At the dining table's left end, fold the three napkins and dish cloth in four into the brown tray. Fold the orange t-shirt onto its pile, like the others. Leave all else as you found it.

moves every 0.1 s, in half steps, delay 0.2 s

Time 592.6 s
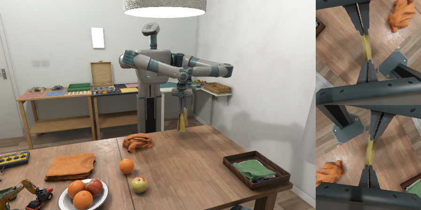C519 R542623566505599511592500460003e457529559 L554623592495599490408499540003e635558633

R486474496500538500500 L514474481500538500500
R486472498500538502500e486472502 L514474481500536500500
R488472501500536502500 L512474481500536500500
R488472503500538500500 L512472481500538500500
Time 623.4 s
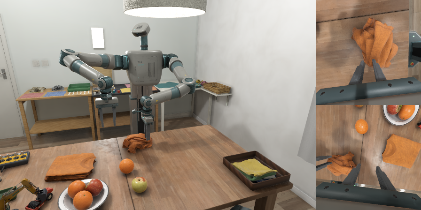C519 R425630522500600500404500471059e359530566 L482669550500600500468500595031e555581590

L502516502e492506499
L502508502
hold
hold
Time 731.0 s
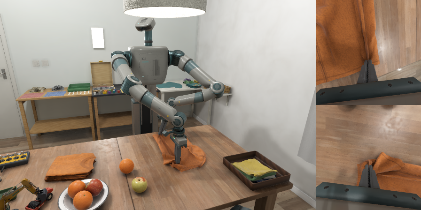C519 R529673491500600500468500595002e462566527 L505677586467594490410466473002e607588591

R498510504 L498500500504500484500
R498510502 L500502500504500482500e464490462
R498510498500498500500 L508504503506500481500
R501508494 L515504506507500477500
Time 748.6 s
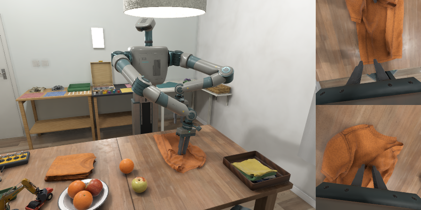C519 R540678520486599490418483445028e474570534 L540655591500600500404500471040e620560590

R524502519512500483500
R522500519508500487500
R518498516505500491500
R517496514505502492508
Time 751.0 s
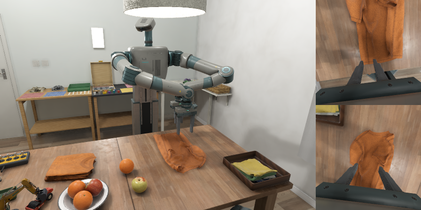C519 R547647532499600500406500465071e467552526 L542656592499600500404499471037e622561592

R563544547498466502500 L523530515500500502500
R558542543498466500490 L519530512500500502497
R548544540498468500500 L517530512
R544542535498468500491 L513528510498500502500
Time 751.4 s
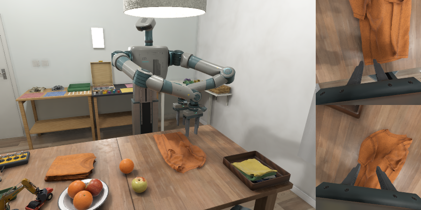C519 R559655540498600499415498447051e480558534 L546662594498600500404498471034e626563599

R537542530498468502500 L513528510
R532540524498466502490 L511530507
R522540517498466502500 L505530507500500502500e507510513
R513540510498468500500 L502530504500500502497e503512508
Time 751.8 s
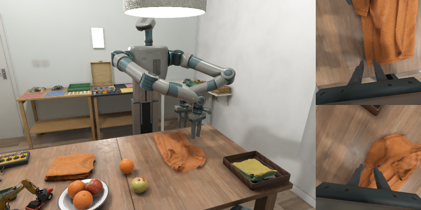C519 R566663546497600498427496431032e489564541 L549667596497600499404497471034e628566603

R505542507498478500500 L500530502
R500542502 L498532502e504526517
R498542502 L498532502e501536524
R498540502 L500534502
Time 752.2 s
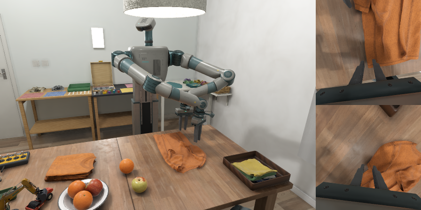C519 R568671547497600497438496421032e492569545 L550673596496600499404496471031e628569605

R500536504 L500530502
R498532502 L498528500
R496526500 L496522500
R496522500 L496520500
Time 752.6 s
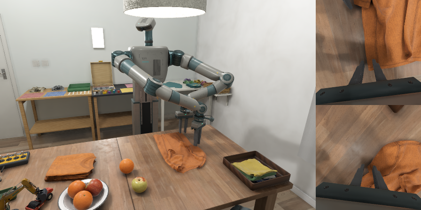C519 R569678547497600496439495421032e493574548 L550679596496600499404496471031e628575608

R498516502 L498514500
R498512502e509506511 L498510502
L498506502
R498502502
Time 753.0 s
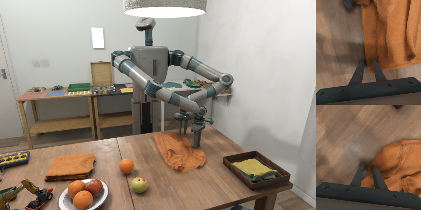C519 R569682547497600496438495421032e494577550 L550682596496600499404496471031e627577608

hold
hold
R496502500502500500494 L496502502500500500494
R494504497502500500487 L494504501500500500487
R492504495 L492504499
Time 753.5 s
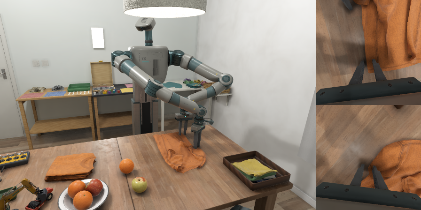C519 R568682547497600496438495421026e494576550 L549682596496600499404495471025e627577608

R491504495500500498493 L492504499500500500494
R491504493 L490504499
R491504493500500500494 L490504499500500498494
R489504491502502500494 L488504499500500498494
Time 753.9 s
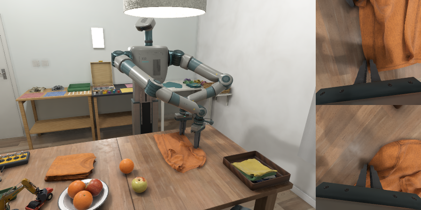C519 R568681546497600496439495421012e493576549 L548682596495600498404495471012e626577607

R489504493 L488504499
R489504493500502500495
R491504495500500500500
hold
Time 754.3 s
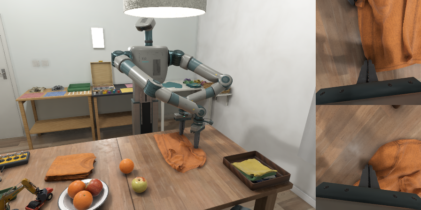C519 R567681545497600497438496422002e492576549 L547682595496600498404496471003e625578606

hold
hold
R494494497500504500500 L496500502
R495482493500506500500 L496494502502500498500
R493472489500510500500 L496490502
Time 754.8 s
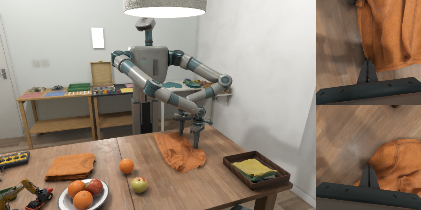C519 R567681544497600497438496422002e492576548 L546682595496600498404496471003e625578606

R493462489500510500500 L496486500
R491460487500510500500 L494484501500498498500
R492460485502510498500 L494482501500498496500
R488458479502512498500 L492482501
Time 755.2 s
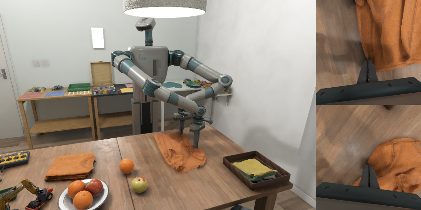C519 R566676542497600497434496425002e490573545 L546680595497600499404497471003e624578604

R487456474504516496500e479472473 L492480499503500494495
R482452468505518494500 L490480499503500494500
R478452465505520494500 L490480497503500494500e487488472
R474454463505520494500 L490482499501500494500
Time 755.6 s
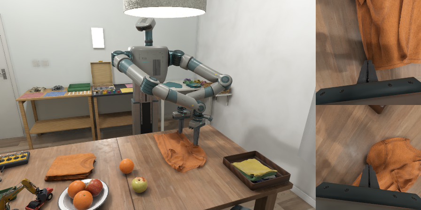C519 R564669538499600499427498431002e486568540 L545677595500600500404500470002e623577602

R472460465507520495500 L488484499501500494500
R466466464507522493500 L488484499503500492500
R460472463505526491500 L486484496503500492500
R456476463505528491500 L484486496503500490500
